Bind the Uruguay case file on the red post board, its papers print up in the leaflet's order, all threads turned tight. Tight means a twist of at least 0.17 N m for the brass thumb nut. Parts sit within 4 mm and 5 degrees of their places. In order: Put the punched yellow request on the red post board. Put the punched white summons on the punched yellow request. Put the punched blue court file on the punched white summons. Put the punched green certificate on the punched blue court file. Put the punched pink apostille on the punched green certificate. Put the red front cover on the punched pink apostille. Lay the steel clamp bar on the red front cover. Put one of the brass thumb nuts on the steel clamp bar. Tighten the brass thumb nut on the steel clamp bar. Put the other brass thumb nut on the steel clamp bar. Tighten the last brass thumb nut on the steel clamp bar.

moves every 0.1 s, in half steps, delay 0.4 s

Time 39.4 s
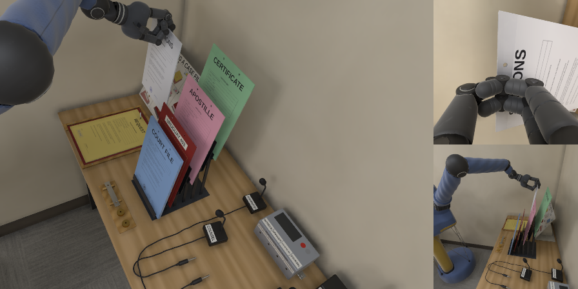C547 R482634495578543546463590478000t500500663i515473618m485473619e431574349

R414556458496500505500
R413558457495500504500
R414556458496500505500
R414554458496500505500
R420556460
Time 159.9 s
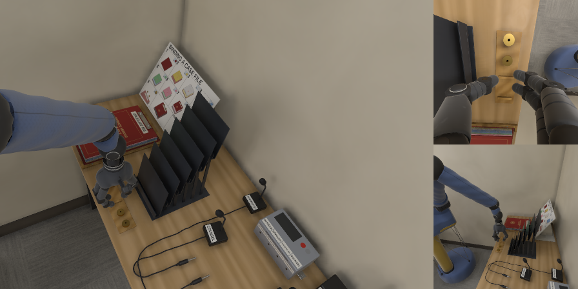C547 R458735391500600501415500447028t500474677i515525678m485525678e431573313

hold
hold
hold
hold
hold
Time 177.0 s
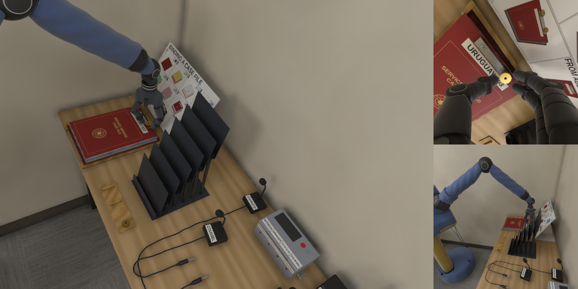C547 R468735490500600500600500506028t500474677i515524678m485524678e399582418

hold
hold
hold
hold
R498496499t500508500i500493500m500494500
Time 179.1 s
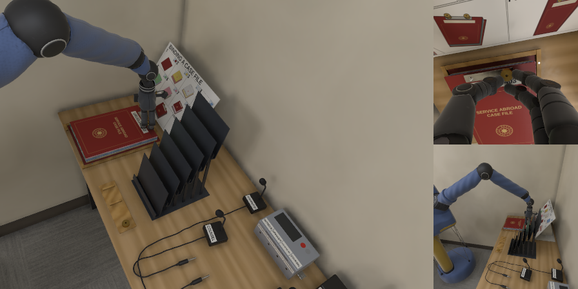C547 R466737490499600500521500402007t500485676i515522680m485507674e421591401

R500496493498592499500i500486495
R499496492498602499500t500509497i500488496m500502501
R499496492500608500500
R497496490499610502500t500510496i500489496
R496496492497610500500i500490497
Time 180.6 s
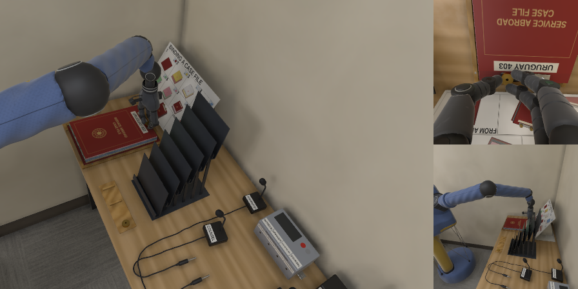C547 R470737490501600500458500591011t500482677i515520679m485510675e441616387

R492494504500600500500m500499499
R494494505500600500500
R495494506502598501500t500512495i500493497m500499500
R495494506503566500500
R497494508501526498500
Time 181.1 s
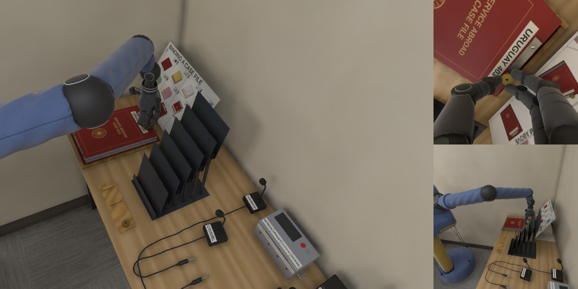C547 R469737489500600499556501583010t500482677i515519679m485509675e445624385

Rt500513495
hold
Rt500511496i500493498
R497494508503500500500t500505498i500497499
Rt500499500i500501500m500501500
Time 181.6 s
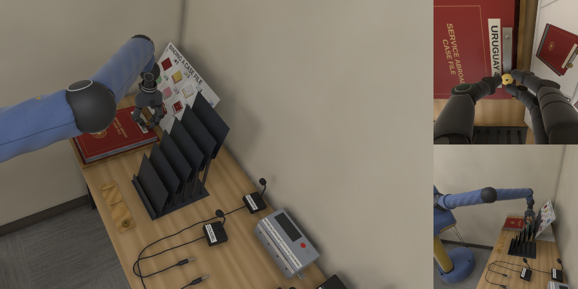C547 R468737489500600499588500547010t500482677i515519679m485509675e445626385

Rt500498500i500502500m500502500
R495494506t500498500i500504500m500504500
Rt500497500i500505500m500506501
Rt500495499i500505499m500513502
Rt500495499i500502499m500515503
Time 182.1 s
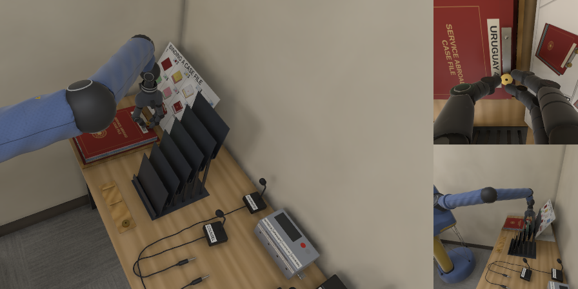C547 R469737489500600499588500547013t500479677i515520679m485509675e445626385

Rt500498499m500514502
Rm500506501
Rt500501500m500500501
R497490498e493494513
R497484498500496500500m500498500e491484513
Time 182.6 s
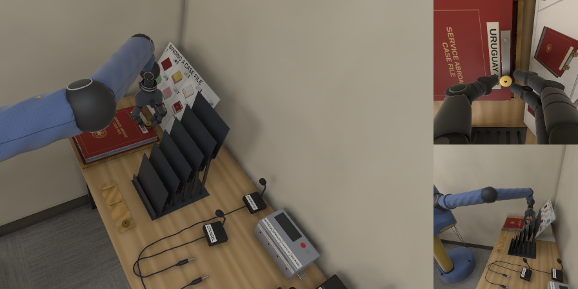C547 R468737490500600500588500547030t500473676i515525678m485525678e445626385

R497480498500466500500
R500480497500428500500
R500484497500406500500
R500490497500400500500
R498494496502398501500
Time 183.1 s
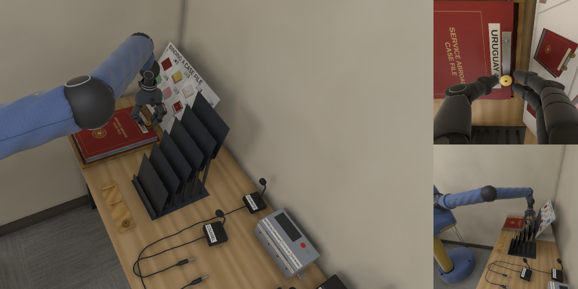C547 R468735490500600500583500556029t500474676i515525678m485525678e444622385

R498496496502398501500
R500496497500398500500
R498496499501398498500
R498496499503396500500
R500496497502396501500e484484518
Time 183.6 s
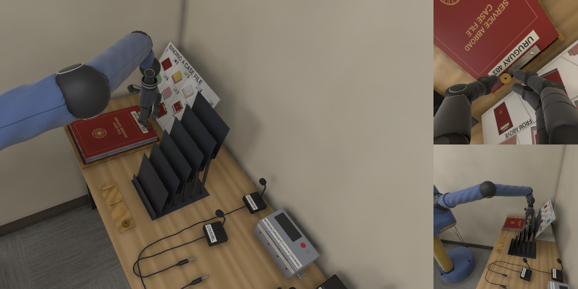C547 R469733490500600500507500600029t500474676i515525678m485525678e442615386

R500496497500396500500
R500496497501396498500
R497496500503396500500
R497496498500394500500
R497496498500392500500
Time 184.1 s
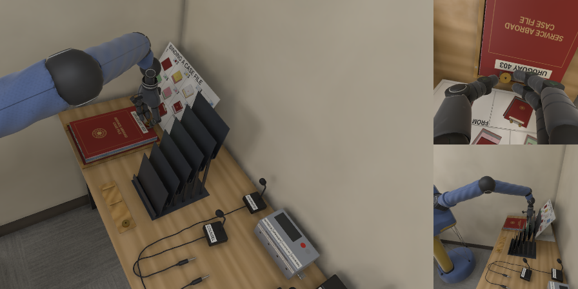C547 R469734490500600500422500562029t500474676i515525678m485525678e437608389

R498496499502394501500
R500496497502402501500e483490520
R498496499503412500500
R497498498503412500500
R496494499502398501500
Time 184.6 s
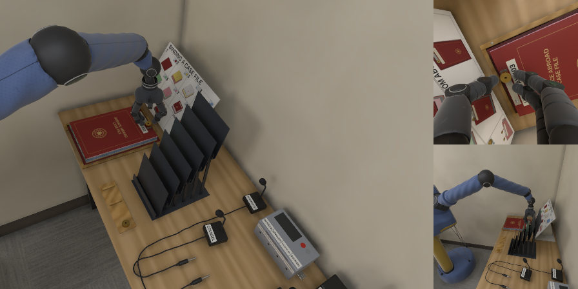C547 R469734490500600499405499470029t500474676i515525678m485525678e430598394

R497494498500390500500
R497494498503384500500
R497496498503384500500
R498496496502386501500
R498496496502384501500
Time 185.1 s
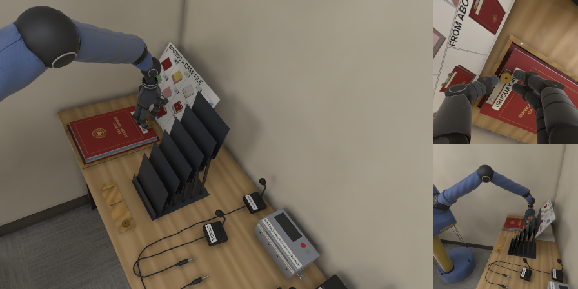C547 R469734491500600499466499406029t500474676i515525678m485525678e423591399

R498496496502384501500
R498498496502386501500
R496500495502384501500
R496502495503388502500
R498506496502394501500
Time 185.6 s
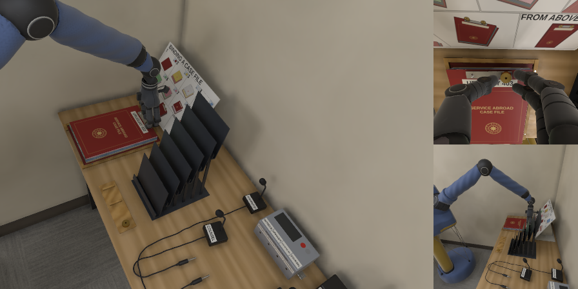C547 R468733491500600499566499425028t500474676i515525678m485525678e411583408

R500510497502408501500e483520534
R498510499502444501500e504522515
R500508497e517520500
Re516518499
hold
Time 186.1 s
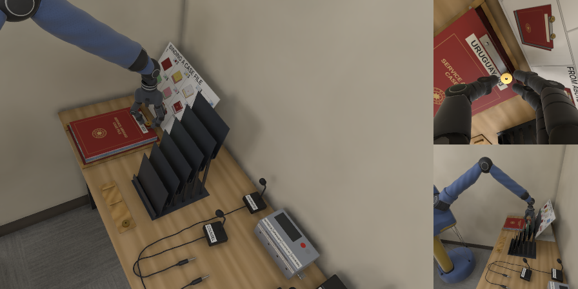C547 R468736490500600499599500515028t500474676i515525678m485525678e400582418

hold
hold
hold
Ri500499500m500499500
R497498498t500509500i500491500m500491500e512516501
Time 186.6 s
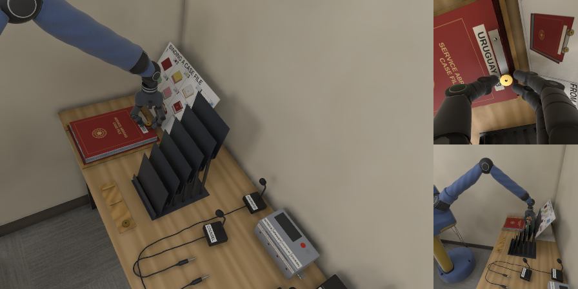C547 R468737490500600500597500523028t500474676i515525678m485525678e401583417

Rt500502500i500498500m500498500e517516497
R498498499t500507498i500494498m500495498
R498496499500506500500t500505500i500495500m500495500
R498498499500536500500t500504500i500496500m500496500e531518485
R498496499500570497500t500498501i500497501m500502501
R498496499498590499500t500504498i500498499m500497499
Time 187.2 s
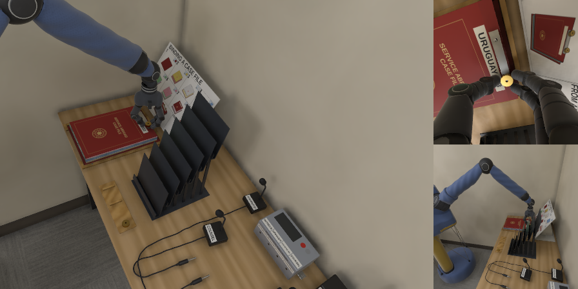C547 R468737490500600500597500523020t500478676i515520678m485520678e403583416

R497496500498604499500t500511495i500494497m500493497
R498498499498612499500t500516493i500491496m500489496e553536467
R498496499498616499500t500515494
R504496505500618497500i500487496
R512496511501620496500i500485495
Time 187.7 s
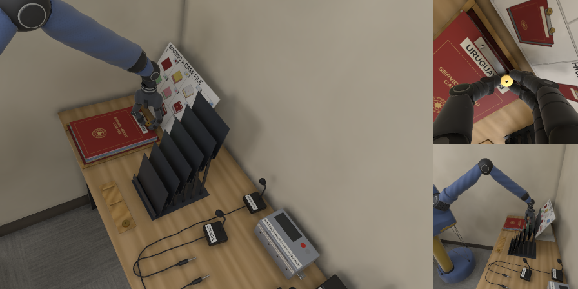C547 R468737491500600500595500470015t500480676i515516678m485517678e411585409

R519496514499622494500
R520498510499620494500t500511496i500484495m500498500
R516498499499614494500
R509496494500600497500
R506496492500588497500i500483494
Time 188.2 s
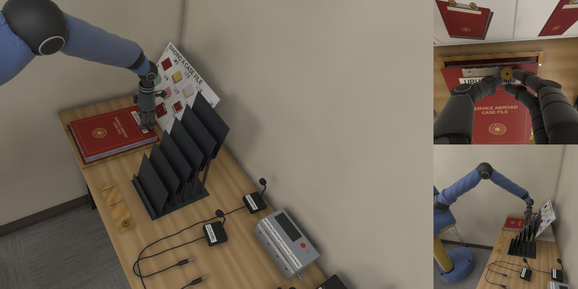C547 R466737490498600500521500402007t500485675i515521679m485508674e423593400

R503498492498590499500t500511495i500484494m500501500
R501498491498600499500t500511496i500485495
R500498490498608499500t500510496i500487496m500502501
R498498489498612499500
R497498490497610500500m500501500
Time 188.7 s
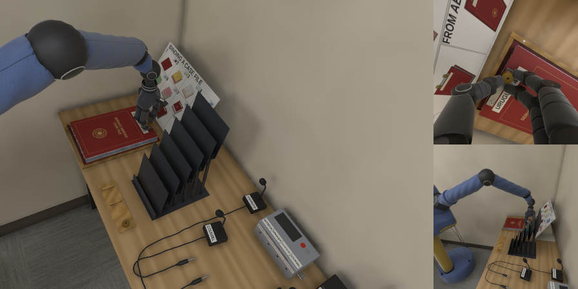C547 R469737492500600500433500426007t500484675i515521679m485506674e432601394

R496498492497606500500i500489496
R495498494497606500500m500501500
R493498493500606500500
R492498494500606500500t500512495
R491498496499602502500i500489496m500499500
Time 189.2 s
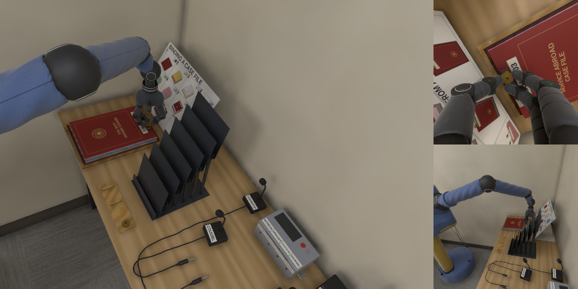C547 R469737491500600500401500516009t500483676i515520679m485508675e438611389

R488498499499602502500t500513495
R487496501499602502500
R489496502500600500500
R489498502500600500500
R489496505500600500500m500501500
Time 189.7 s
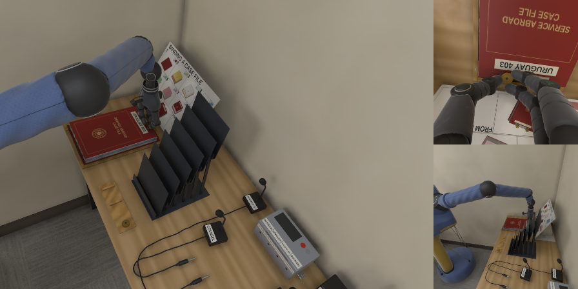C547 R470737489500600500457500590009t500483676i515520679m485508675e442618386

R491496506500600500500e503530512
R490496507500600500500
R491496509502596501500
R493496510503566500500
R496496509503526500500
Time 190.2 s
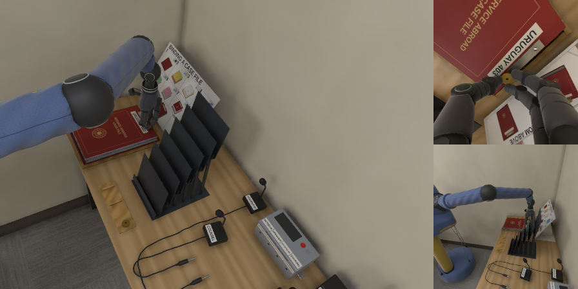C547 R469737489501600499548500588009t500482676i515520679m485508675e445624385

hold
hold
Rt500508496i500494498m500499500
Rt500501500i500499500m500500501
Rt500499500i500501500m500502500
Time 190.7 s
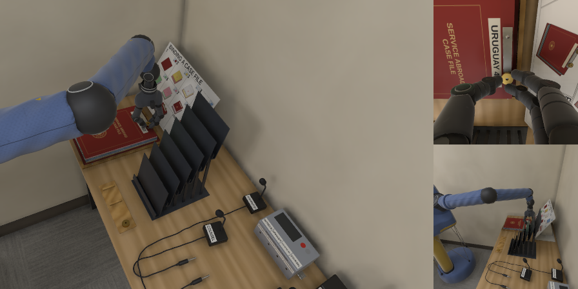C547 R468737489500600499588500547009t500482676i515520679m485509675e446627385

Rt500498500i500503500m500504500e492494514
Rt500498500i500504500m500506501
Rt500495500i500506500m500512502
Rt500495499i500503499m500515503
Rt500496499m500516503
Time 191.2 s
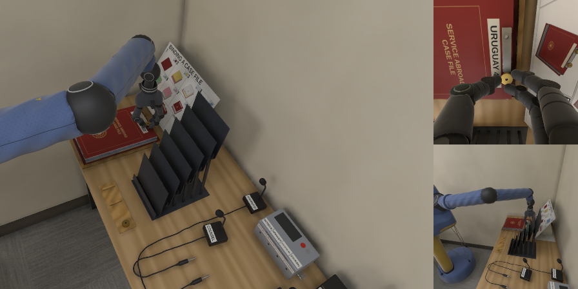C547 R469737489500600500588500547011t500480677i515520679m485507675e446627385

R497496500500500500500t500499500m500511503
Rm500503501
R497492498m500499500
R497488498m500497500
R497482498500484500500m500498500e492488511
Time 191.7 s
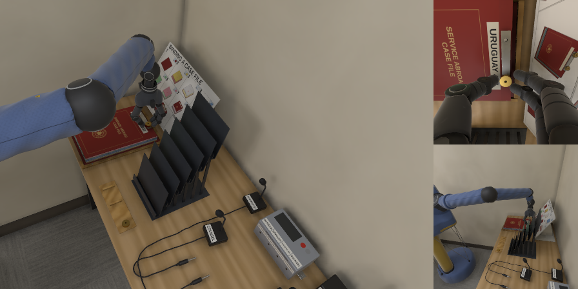C547 R468738490500600500588500548029t500473676i515525678m485524677e445625386

R497482498500446500500e488478513
R498482499501414498500
R500486497500400500500
R500492497502398501500
R500496497502400501500
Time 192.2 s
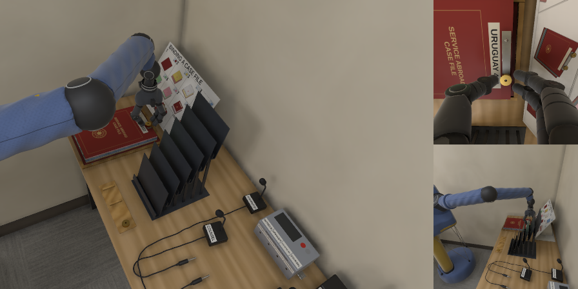C547 R468736490500600500586500551029t500474677i515525678m485525678e445624385

R500498497500400500500
R497496498501398498500
R497496498501396498500
R500494497502396501500e486484517
R500494497502396501500
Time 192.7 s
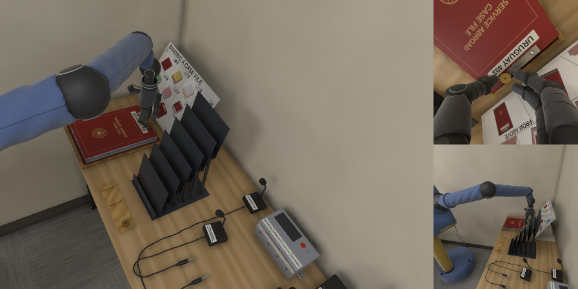C547 R469734490500600500507500600029t500474677i515525678m485525678e441615387

R500498497500394500500
R498496499501394498500
R497496500502394501500
R497496498502394501500
R498496499503392500500
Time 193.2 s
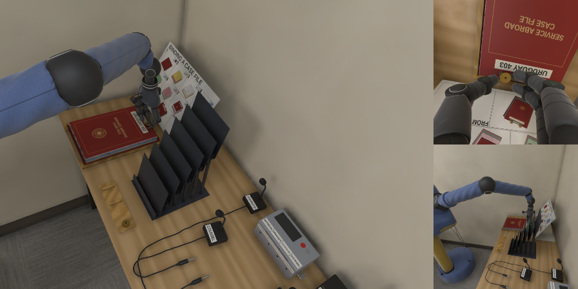C547 R469734490500600500422500563029t500474677i515525678m485524678e437607389

R498496499503398500500
R497496498500410500500e481488523
R497496498501414498500
R498496499503406500500
R497496498502394501500
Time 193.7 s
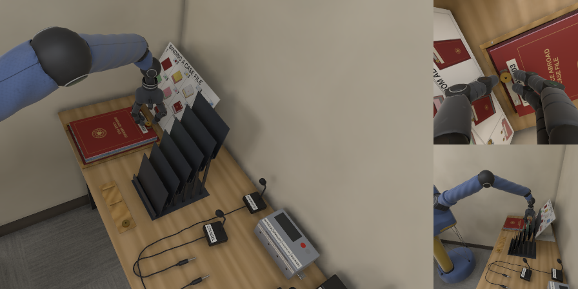C547 R469734491500600500405500469029t500474677i515525678m485524678e430598394

R497494498502386501500
R497496498502384501500
R498496496503384500500
R498496496503384500500
R498496496502384501500
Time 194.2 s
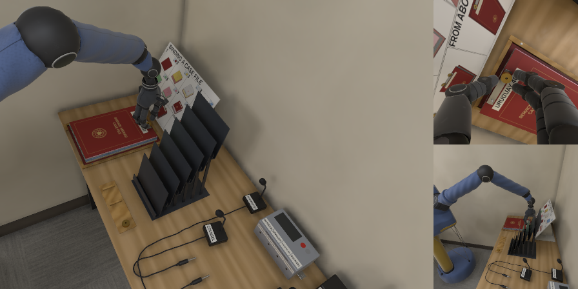C547 R469734491500600500455500411029t500474677i515525678m485524678e424592398

R498496496502386501500
R497498498502386501500
R496500495502386501500
R496504495502388501500
R499510494502394501500e478520538
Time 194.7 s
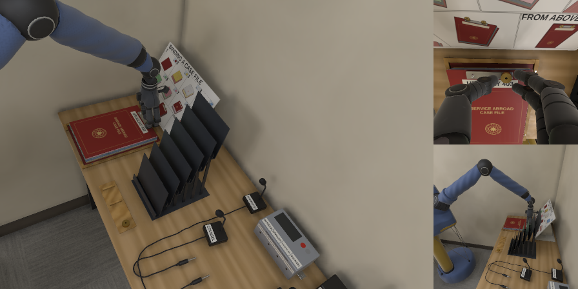C547 R468734491500600499567500425029t500474677i515525678m485524678e410583409

R500510497502426501500e495524524
R500510497502468501500e513522507
R498504499e517518500
hold
hold
